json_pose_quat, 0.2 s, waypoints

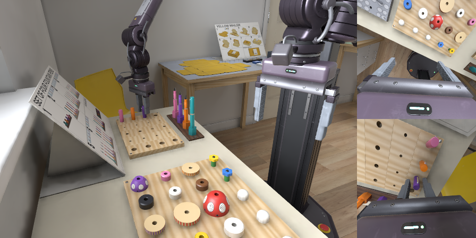R 353 -454 770, 0 0 -100, 4 -100 0, 31. L 420 143 927, 0 0 -100, 0 -100 0, 110. Camera 856 304 1133, -61 -67 -42, -73 69 -3
{"right": {"position": [0.353, -0.454, 0.770], "rotation": [0.000, -1.000, -0.020, -0.001], "gripper": 0.031}, "left": {"position": [0.420, 0.143, 0.927], "rotation": [0.001, -1.000, 0.000, 0.001], "gripper": 0.110}}

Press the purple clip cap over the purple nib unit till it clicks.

{"right": {"position": [0.352, -0.453, 0.771], "rotation": [0.000, -1.000, -0.019, -0.002]}, "left": {"position": [0.419, 0.143, 0.928], "rotation": [0.001, -1.000, -0.001, 0.001]}}
